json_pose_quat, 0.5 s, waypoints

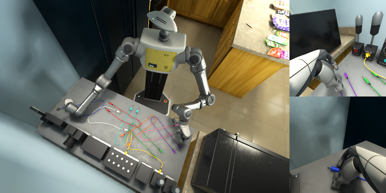R 469 -781 5, 20 -46 -87, -91 -40 0, 10, tips 17 32 122, 18 70 124, 7 47 80, -11 44 71. L 599 240 166, 26 -27 -93, -71 -70 0, 10, tips 17 -32 122, 18 -70 124, 7 -47 80, -11 -43 71. Base. Camera 866 -7 1229, -47 -5 -88, -18 98 4
{"right": {"position": [0.469, -0.781, 0.005], "rotation": [0.141, 0.809, -0.527, 0.217], "gripper": 0.010, "thumb": [0.017, 0.032, 0.122], "index": [0.018, 0.070, 0.124], "middle": [0.007, 0.047, 0.080], "ring": [-0.011, 0.044, 0.071]}, "left": {"position": [0.599, 0.240, 0.166], "rotation": [0.074, 0.907, -0.377, 0.174], "gripper": 0.010, "thumb": [0.017, -0.032, 0.122], "index": [0.018, -0.070, 0.124], "middle": [0.007, -0.047, 0.080], "ring": [-0.011, -0.043, 0.071]}, "base": [0.000, 0.000, 0.000]}

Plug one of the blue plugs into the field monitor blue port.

{"right": {"position": [0.470, -0.781, 0.004], "rotation": [0.144, 0.809, -0.526, 0.220], "gripper": 0.003, "thumb": [0.018, 0.037, 0.122], "index": [0.018, 0.065, 0.124], "ring": [-0.011, 0.043, 0.071]}, "left": {"position": [0.600, 0.240, 0.166], "gripper": 0.009, "thumb": [0.017, -0.033, 0.122], "index": [0.018, -0.070, 0.123]}}
